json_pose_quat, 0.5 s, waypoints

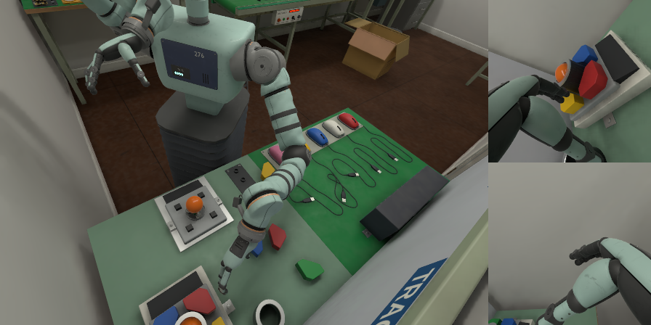R 380 3 460, 68 51 -53, 60 -80 0, 81, tips 13 -10 103, 18 89 104, 3 90 105. L 558 339 139, 18 19 -96, -93 35 -11, 81, tips 13 11 103, 18 -89 104, 3 -89 105. Base. Camera 699 348 742, -62 -12 -78, -31 95 9
{"right": {"position": [0.380, 0.003, 0.460], "rotation": [0.151, -0.829, -0.276, -0.463], "gripper": 0.081, "thumb": [0.013, -0.010, 0.103], "index": [0.018, 0.089, 0.104], "middle": [0.003, 0.090, 0.105]}, "left": {"position": [0.558, 0.339, 0.139], "rotation": [0.132, -0.570, 0.811, 0.028], "gripper": 0.081, "thumb": [0.013, 0.011, 0.103], "index": [0.018, -0.089, 0.104], "middle": [0.003, -0.089, 0.105]}, "base": [0.000, 0.000, 0.000]}

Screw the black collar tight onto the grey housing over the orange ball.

{"left": {"position": [0.612, 0.458, 0.092], "rotation": [0.000, -0.723, 0.691, 0.001], "gripper": 0.080, "thumb": [0.013, 0.010, 0.104]}}
